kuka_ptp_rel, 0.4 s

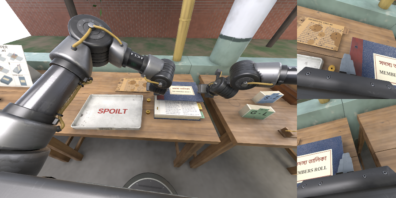R joints 111 41 -119 115 -52 -36 -26, 638 -274 94, 73 1 -68, 3 -100 2, 0. L joints 111 -6 -116 96 -73 -28 16, 627 11 94, 73 6 -68, 7 -100 -2, 0. Torso joints 625. Base. Head 6 46. Camera 131 8 502, 69 7 -72, 10 -99 0

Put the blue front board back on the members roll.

R: PTP_REL {A1 2.06, A2 -1.20, A3 -2.04, A4 12.33, A5 -7.65, A6 -5.83, A7 14.56}
L: PTP_REL {A1 6.02, A2 -4.66, A3 -4.85, A4 13.36, A5 -0.42, A6 1.43, A7 17.52}
L: GRIP(0.4)
SET_torso({t1 -1.1})
